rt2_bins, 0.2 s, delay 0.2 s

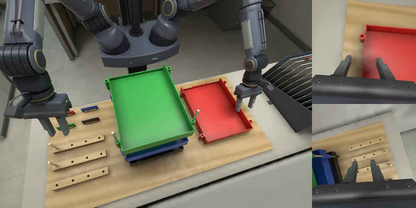R 601 -368 277, 38 -7 -92, -19 -98 0, 30. L 600 392 81, 42 0 -91, 0 -100 0, 60. Base. Camera 861 -148 749, -50 17 -85, 28 96 3

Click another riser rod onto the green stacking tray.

0 118 105 101 128 130 119 184 128 128 128 128 128 128 115 128 128 128
